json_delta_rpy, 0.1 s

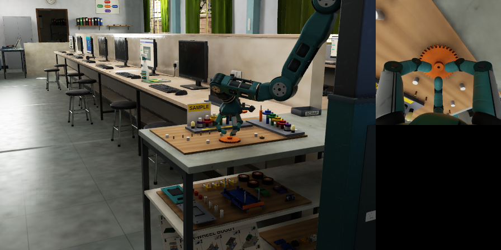R 432 171 808, 0 0 -100, -31 95 0, 30, tips 0 -23 136, 20 11 137, -20 12 137. Base. Camera -960 968 1241, 89 -38 -24, -40 -92 0

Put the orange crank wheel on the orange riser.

{"arm": {"position": {"x": 0.1, "y": 0.1, "z": -8.1}}}
